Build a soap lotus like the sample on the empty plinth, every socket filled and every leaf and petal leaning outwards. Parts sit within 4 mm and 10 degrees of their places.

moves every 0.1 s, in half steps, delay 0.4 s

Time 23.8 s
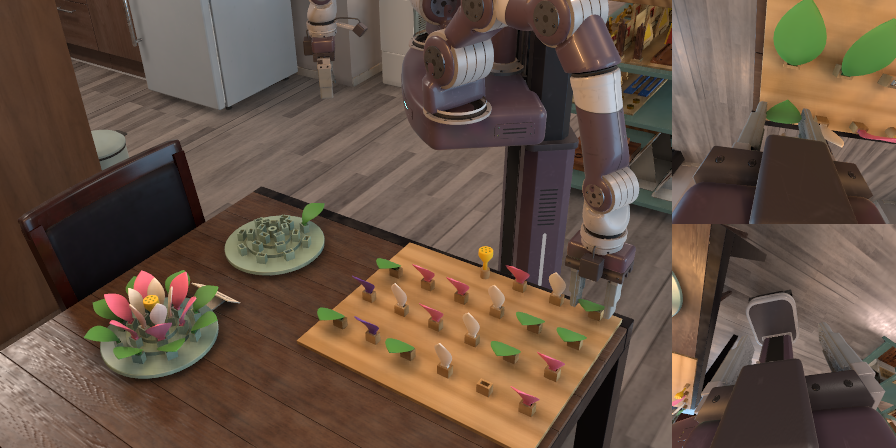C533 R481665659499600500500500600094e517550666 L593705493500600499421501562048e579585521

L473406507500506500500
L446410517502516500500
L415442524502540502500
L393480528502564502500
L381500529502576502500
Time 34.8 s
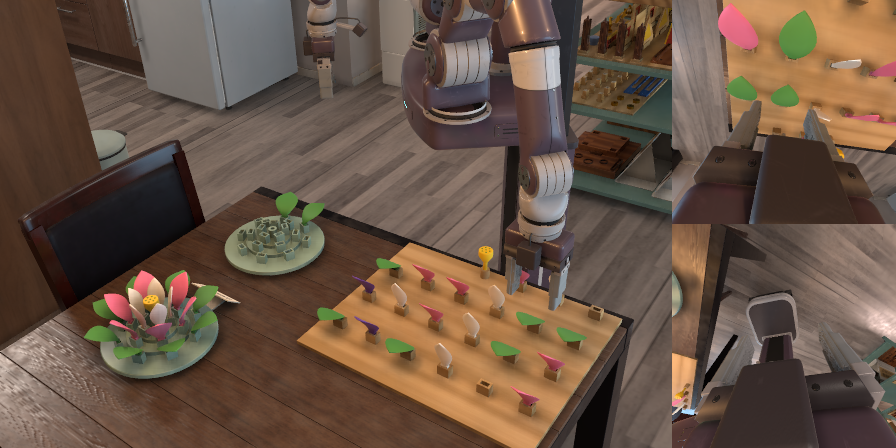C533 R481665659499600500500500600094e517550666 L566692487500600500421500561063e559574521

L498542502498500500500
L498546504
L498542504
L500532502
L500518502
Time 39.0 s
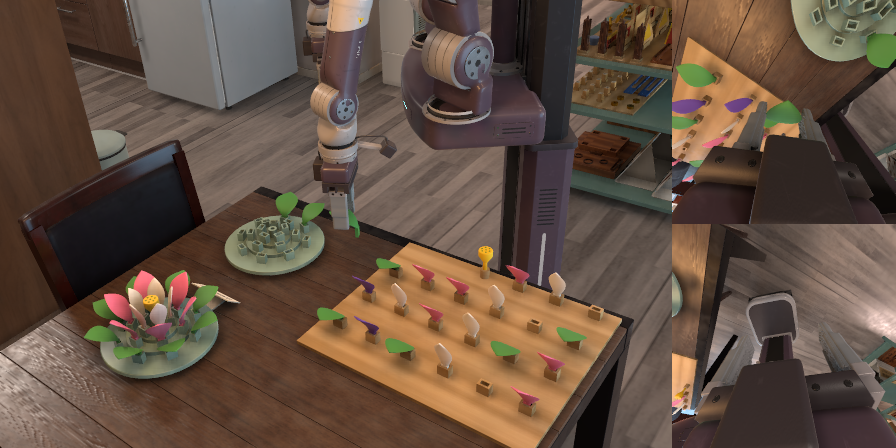C533 R481665659499600500500500600094e517550666 L483682544500600501527499596048e509561557

L408500596504554502500
L410502596504554502500
L410502594504548502500
L413504590502542502500
L429512573502528502500
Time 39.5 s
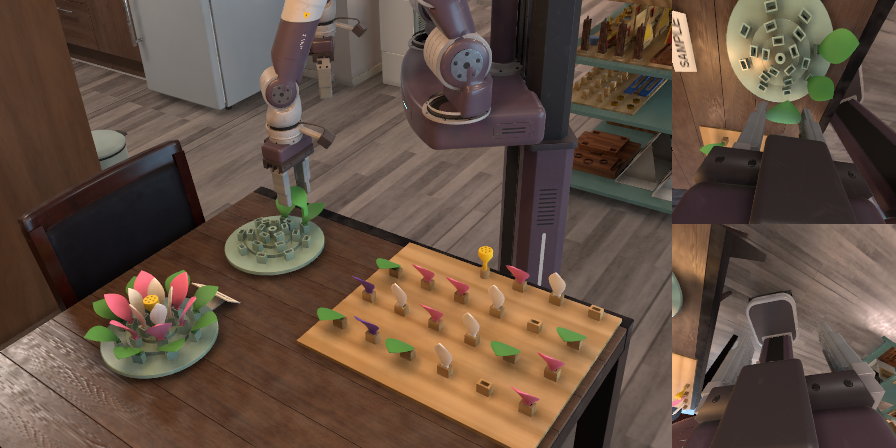C533 R481665659499600500500500600094e517550666 L457683571501600502571498571048e496566571

L449522553502514502500
L473524528
L491520511
hold
L500502500
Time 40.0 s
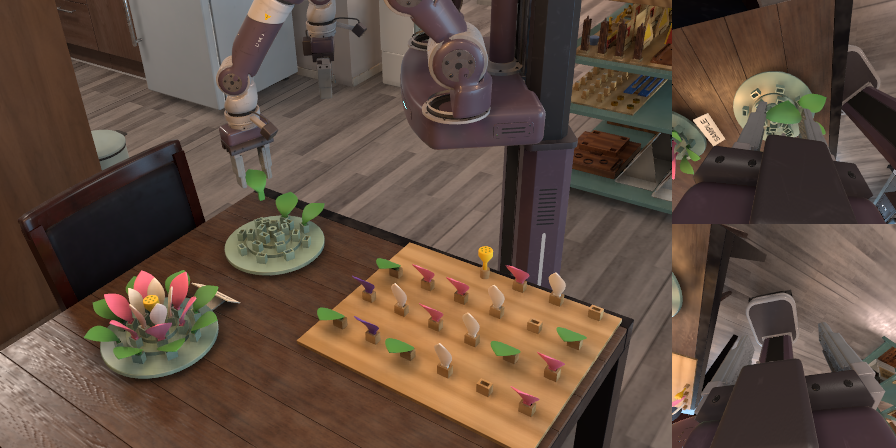C533 R481665659499600500500500600094e517550666 L440686589502600502587497550048e485576583

hold
hold
hold
hold
L504498498
hold
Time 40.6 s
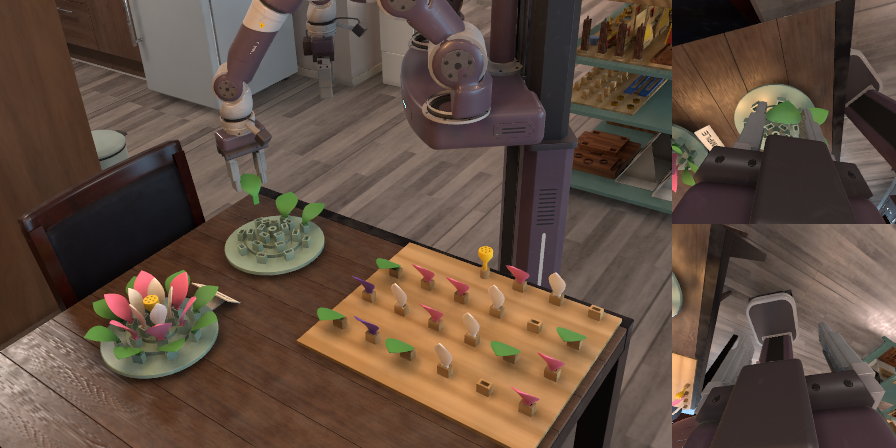C533 R481665659499600500500500600094e517550666 L438688590501600503587498550048e483579584

hold
hold
L502510500498500498500
L504522500
L504534500498500498500
L502536500498500500500
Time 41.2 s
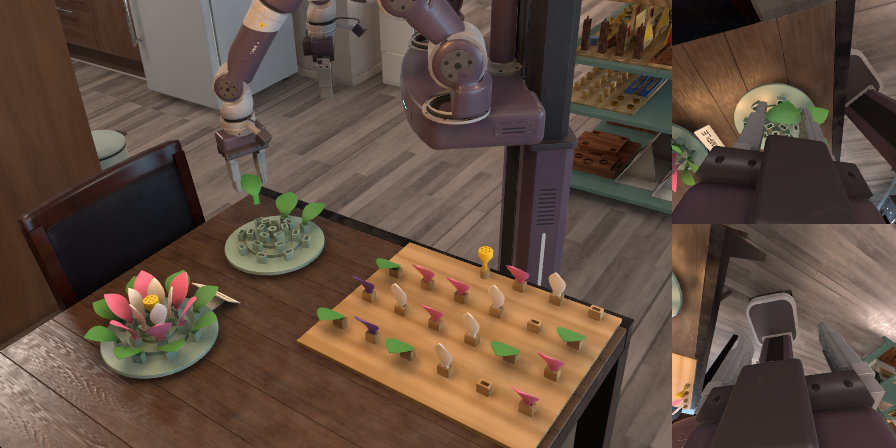C533 R481665659499600500500500600094e517550666 L438688590501600503587498550048e483579583

L502528498
L504516498
L502506500
hold
hold
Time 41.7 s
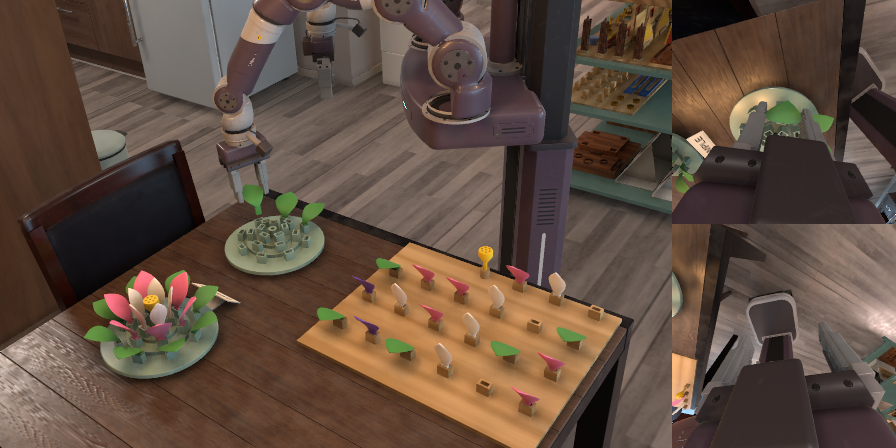C533 R481665659499600500500500600094e517550666 L439697590503600501587497550048e480585584

hold
L502500500
L500504502
L500510502
L502514500
L502518498
L502518500
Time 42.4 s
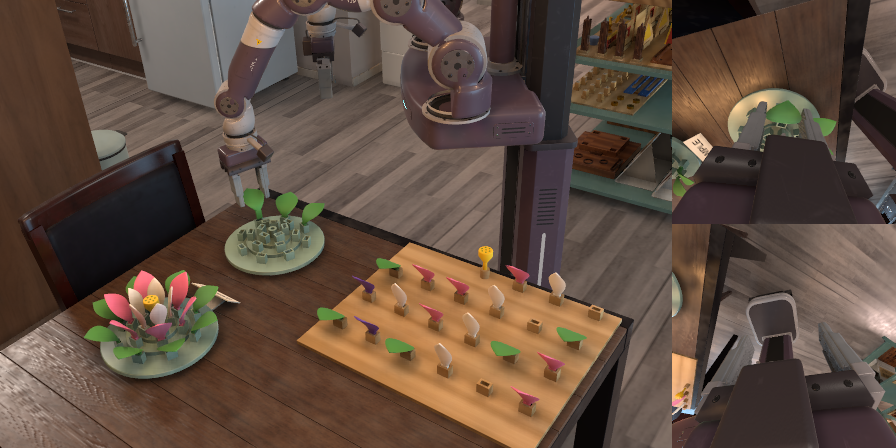C533 R481665659499600500500500600094e517550666 L439698590503600501587497550048e479586584

L502514500
L502508500
hold
L502500500
hold
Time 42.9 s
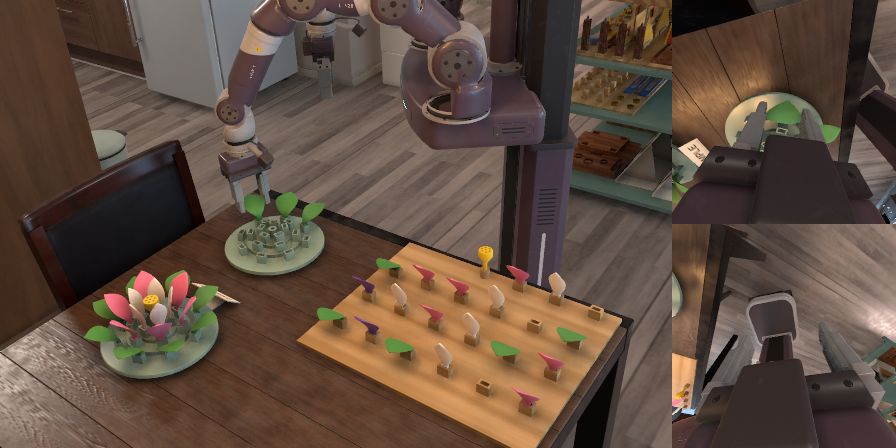C533 R481665659499600500500500600094e517550666 L438703590503600501587497550048e478589585

hold
L502500500500500500510
hold
hold
hold
hold
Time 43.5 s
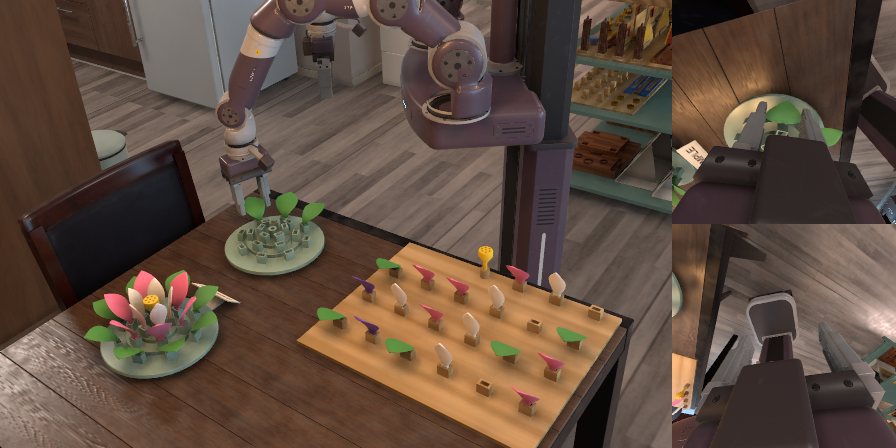C533 R481665659499600500500500600094e517550666 L439703590503600501587497550058e478590585

hold
L502482500
L502462498
L509436489
L520422478500496500504
L541436456500470500500
L556462437500444500500
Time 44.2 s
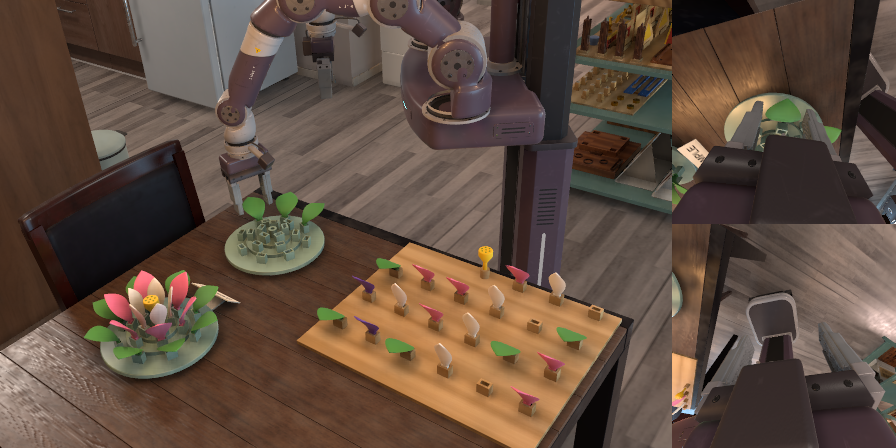C533 R481665659499600500500500600094e517550666 L439698590502600501587497550058e479587585

L564484426500430500500
L566496426498424498500
L570500424498422498500
L574498423498422500500
L582498424498422500500
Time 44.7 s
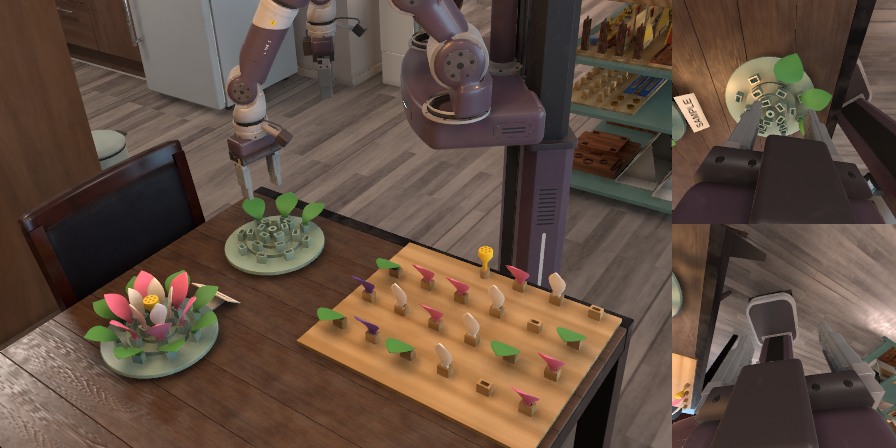C533 R481665659499600500500500600094e517550666 L451687576501600502560498580062e489573576

L588498424498424498500
L592498425496424498500
L598500425496422498500
L604500428498422498500
Re502500500 L607498432498424498500e547486446
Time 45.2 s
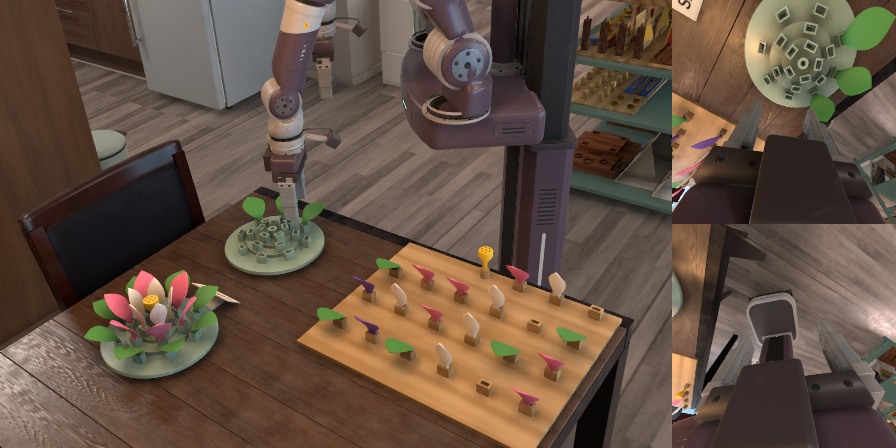C533 R481665659499600500500500600094e517550666 L471687555499600502494498600062e499567564

L609500438496428498500
L606502446496436498500
L586510458498454498500
L565520470498474498500
L538524484498488498500
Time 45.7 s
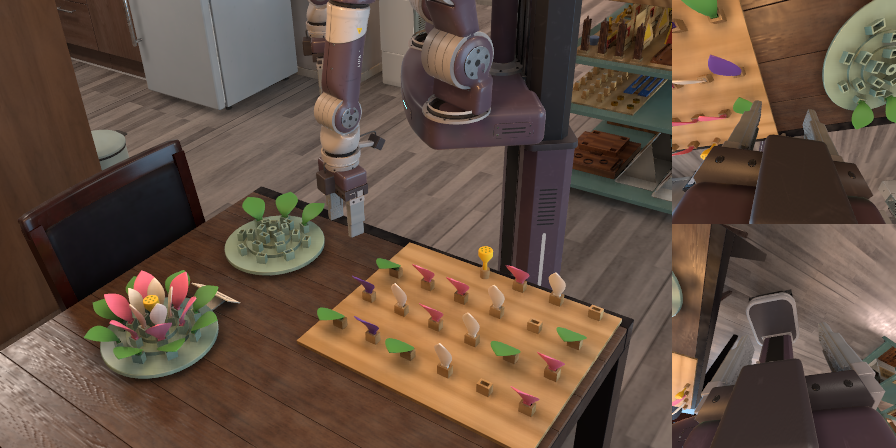C533 R481665659499600500500500600094e517550666 L497687537499600501433499574062e512563550

L515520495
L504512500
hold
hold
hold
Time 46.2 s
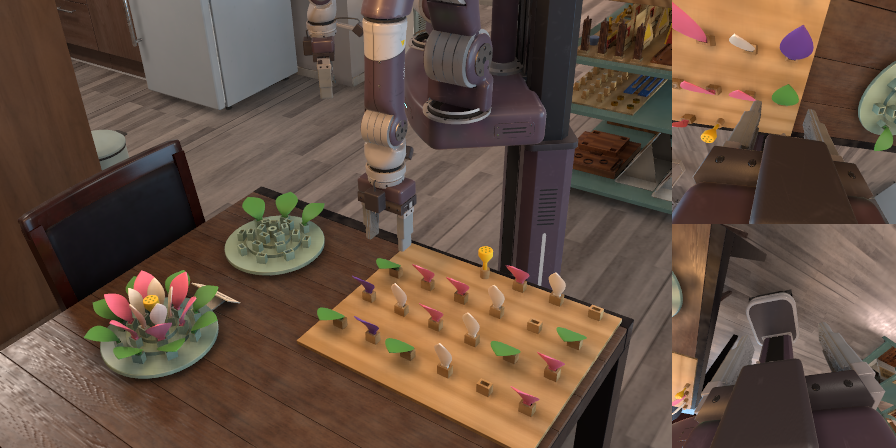C533 R481665659499600500500500600094e517550666 L509691531500600500421500561062e518566541

L500512502
L498530504e487528493
Re498500500 L498542504498500500500e494544501
Re492496499 L500546504e499548508
Re490496499 L500540504e499542506
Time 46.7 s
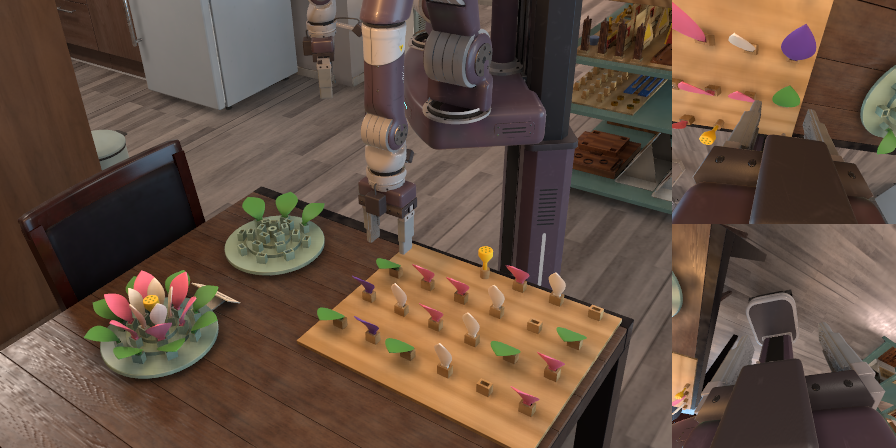C533 R481665659499600500500500600094e517550666 L509693531500600500421500561062e517567541

Re494500499 L502532502e498534502
L502516500e498518500
hold
hold
L500498502500500500460
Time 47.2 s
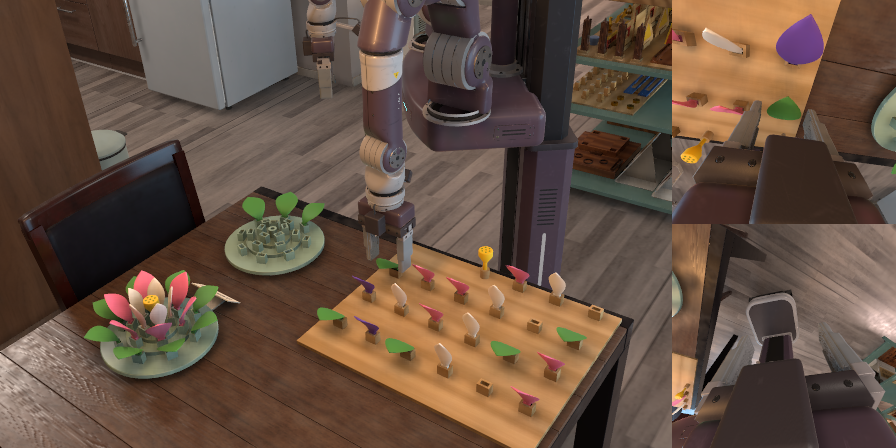C533 R481665659499600500500500600094e516550666 L508704532500600499421501561062e516578541

L500498502500500500460
L502498500500500500460
L502498500500500500490
L502498502500500500490
L502498502500500500490
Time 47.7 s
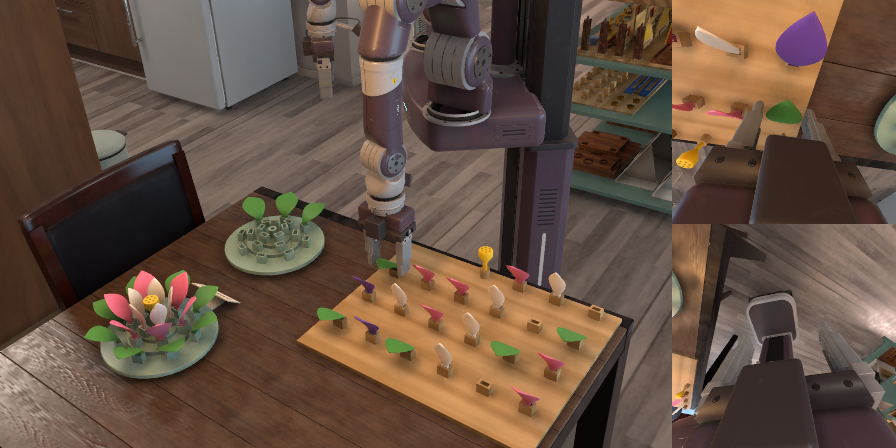C533 R481665659499600500500500600094e516550666 L508705532500600499421501561048e516579540

hold
hold
hold
hold
hold
hold
